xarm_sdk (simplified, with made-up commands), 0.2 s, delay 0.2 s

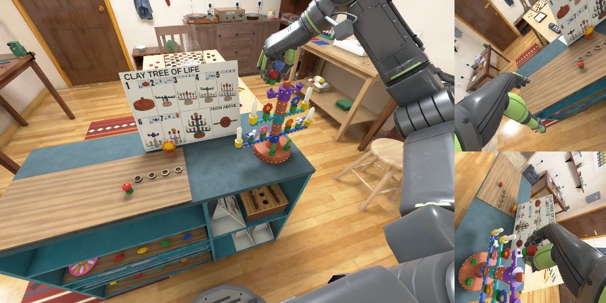R 547 -303 316, 24 -9 -97, 37 93 1, 15, tips 15 31 125, 24 62 125, 6 61 126, -10 43 56, -22 41 51. L 377 398 265, 1 0 -100, -100 0 -1, 96, tips 15 12 123, 21 -106 124, 4 -106 125, -13 -107 122, -28 -104 102. Base. Camera 99 -24 531, 67 -21 -71, -30 -95 0
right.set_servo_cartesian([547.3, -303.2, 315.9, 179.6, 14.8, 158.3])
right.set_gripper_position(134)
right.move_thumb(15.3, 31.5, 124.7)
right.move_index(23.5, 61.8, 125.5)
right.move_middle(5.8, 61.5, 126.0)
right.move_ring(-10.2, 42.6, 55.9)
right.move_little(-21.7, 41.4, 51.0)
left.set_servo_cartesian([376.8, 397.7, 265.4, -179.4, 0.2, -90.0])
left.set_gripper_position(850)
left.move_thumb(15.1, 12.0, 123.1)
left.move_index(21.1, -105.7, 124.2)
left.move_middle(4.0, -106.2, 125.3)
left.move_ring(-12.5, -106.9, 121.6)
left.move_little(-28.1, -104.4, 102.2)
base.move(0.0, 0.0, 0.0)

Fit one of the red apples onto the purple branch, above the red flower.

right.set_servo_cartesian([547.4, -302.6, 311.0, 179.6, 14.7, 158.2])
right.set_gripper_position(0)
right.move_thumb(15.9, 44.6, 120.8)
right.move_index(22.4, 54.9, 123.6)
right.move_middle(5.8, 54.7, 123.1)
right.move_ring(-10.5, 42.9, 55.7)
right.move_little(-21.3, 41.3, 51.0)
left.set_servo_cartesian([376.9, 398.0, 265.1, -179.4, 0.2, -90.0])
base.move(0.0, 0.2, 0.0)
